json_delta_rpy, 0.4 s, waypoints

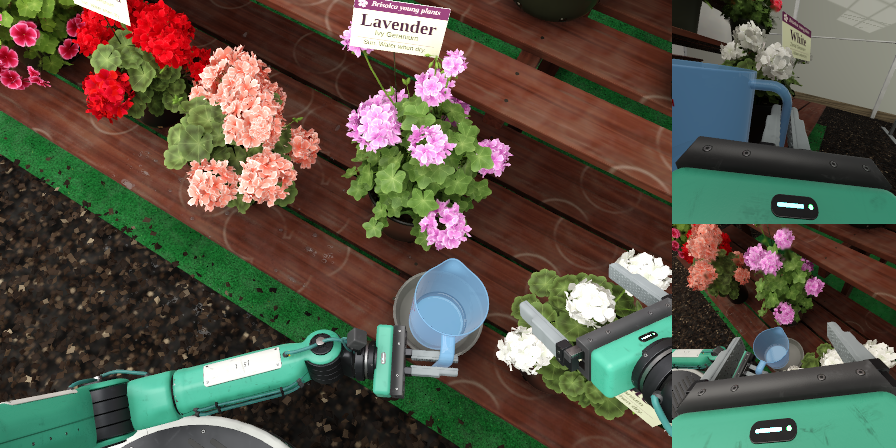R 613 -249 746, 48 64 -60, 81 -58 3, 110. L 532 -191 465, 44 -88 18, -90 -44 -1, 10. Camera 317 -102 1348, 34 21 -92, 53 -85 0

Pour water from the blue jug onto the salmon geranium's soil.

{"right": {"position": {"x": -0.1, "y": 0.0, "z": 0.0}, "rotation": {"roll": -0.1, "pitch": -0.1, "yaw": 0.0}}, "left": {"position": {"x": -15.5, "y": 33.4, "z": 97.8}, "rotation": {"roll": -0.2, "pitch": -0.5, "yaw": -3.3}, "grip": 0.00}}
